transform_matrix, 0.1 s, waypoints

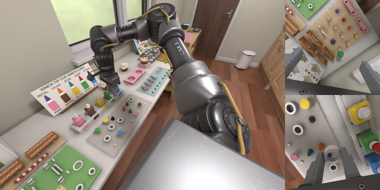R 532 -355 130, -1 1 -100, 100 -6 -1, 31. L 421 320 333, 0 0 -100, -72 69 0, 110. Base. Camera 101 -67 554, 46 -59 -67, -79 -61 0
right matrix: 0.057 0.998 -0.008 0.532 0.998 -0.057 0.006 -0.355 0.005 -0.009 -1.000 0.130; gripper: 0.031
left matrix: -0.690 -0.724 -0.004 0.421 -0.724 0.690 0.003 0.320 0.000 0.005 -1.000 0.333; gripper: 0.110
base: 0.000 0.000 0.000

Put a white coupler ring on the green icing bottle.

right matrix: -0.052 0.999 -0.004 0.607 0.999 0.052 -0.001 -0.374 0.000 -0.004 -1.000 0.156; gripper: 0.026
left matrix: -0.692 -0.722 -0.003 0.422 -0.722 0.692 0.006 0.320 -0.002 0.006 -1.000 0.332
